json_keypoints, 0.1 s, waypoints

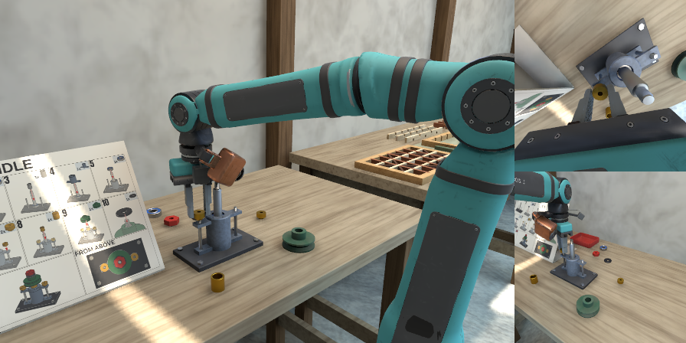R 473 172 118, 0 0 -100, -21 -98 0, 26. Base. Camera -325 541 489, 80 -52 -31, -55 -84 0
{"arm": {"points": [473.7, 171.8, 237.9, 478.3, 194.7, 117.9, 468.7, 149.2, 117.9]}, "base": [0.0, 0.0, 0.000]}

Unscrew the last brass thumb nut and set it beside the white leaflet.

{"arm": {"points": [460.3, 191.0, 277.0, 464.8, 200.0, 157.0, 455.2, 182.4, 157.0]}, "base": [-0.6, 0.1, 0.000]}
